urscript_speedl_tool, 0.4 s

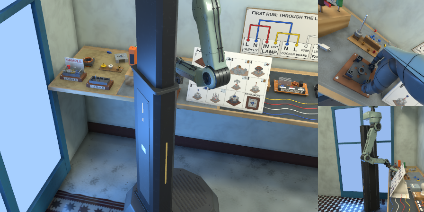R 94 1144 1771, -3 100 2, 24 -1 97, 53, tips 19 8 149, 19 106 150, 8 54 76, -14 52 67. Base. Camera 1183, 1 58 81, 100 -1 0

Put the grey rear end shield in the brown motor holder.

speedl(in_tool([0.000, 0.000, 0.000, 0.00, 0.00, 0.00]), a=5)
rq_move(105)
set_thumb([0.000, -0.024, 0.000])
set_index([0.000, 0.022, 0.000])
set_middle([0.000, 0.001, 0.019])
set_ring([0.000, -0.009, 0.023])
set_base([0.000, 0.000, 0.000])
